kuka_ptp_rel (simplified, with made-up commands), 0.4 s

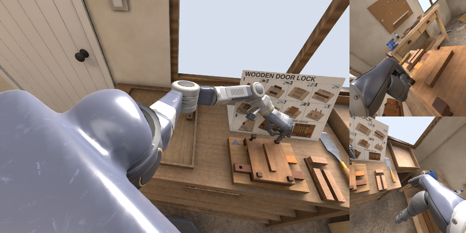R joints 50 85 -56 98 63 -96 37, 529 -240 330, 0 0 -100, 100 0 0, 96, tips 15 -12 123, 21 106 124, 4 106 125, -13 107 122, -28 104 102. L joints 26 70 -86 39 133 -57 -84, 642 84 86, 10 -33 -94, -27 90 -34, 0, tips 21 -44 81, 17 -48 125, 6 -43 75, -10 -40 66, -23 -39 59. Torso joints 606. Base. Head 54 49. Camera 76 62 644, 38 53 -76, 81 -59 0

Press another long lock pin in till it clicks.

R: PTP_REL {A1 0.42, A2 0.14, A3 0.41, A4 0.97, A5 0.32, A6 -0.49, A7 0.43}
L: PTP_REL {A1 11.61, A2 5.08, A3 -2.94, A4 17.16, A5 -1.60, A6 1.05, A7 8.97}
L: SET_index({index_x 0.3, index_y -0.6, index_z 0.9})
